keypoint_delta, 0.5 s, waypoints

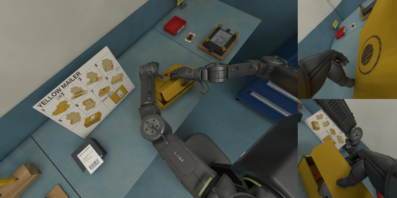R 128 636 356, -28 95 10, -86 -30 41, 54, tips 14 4 104, 18 70 105, 4 71 105, -11 66 102, -23 68 92. L 20 732 469, 1 100 5, -24 5 -97, 51, tips 12 -7 105, 18 -71 105, 3 -71 105, -11 -71 102, -23 -73 92. Base. Camera 800, -3 93 38, 100 3 0

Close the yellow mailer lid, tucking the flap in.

R513545485472497539471467533t498499500i500507500m500505500r500511500l500511499 L500500501500501499500501499t501500500i500500500m500500500r500500500l500500500 B500500500
